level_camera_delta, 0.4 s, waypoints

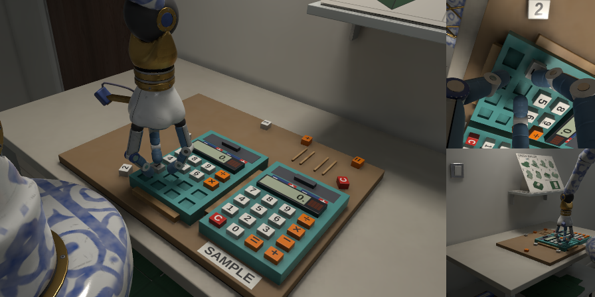R -93 382 528, 0 100 0, 68 0 73, 28, tips 0 -22 147, 19 11 146, -19 11 146. Base. Camera 1252, 3 55 84, 100 -5 0

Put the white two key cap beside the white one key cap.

R500488500499500500502i501501500m499500500
